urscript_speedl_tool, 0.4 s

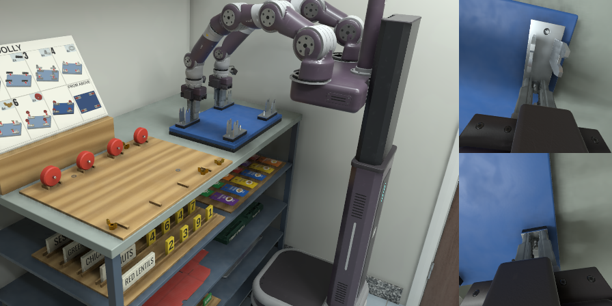R -17 574 1791, -1 100 0, -86 -1 51, 14. L -119 574 1615, 0 100 0, -86 0 51, 14. Base. Camera 634, 2 42 91, 100 -5 0

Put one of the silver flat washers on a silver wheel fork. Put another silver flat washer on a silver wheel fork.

speedl(in_tool([0.001, 0.000, 0.000, 0.00, 0.00, 0.00]), a=5) # right
rq_move(177) # right
speedl(in_tool([0.000, 0.000, 0.000, 0.00, 0.00, 0.00]), a=5) # left
rq_move(185) # left
set_base([0.000, 0.000, 0.000])
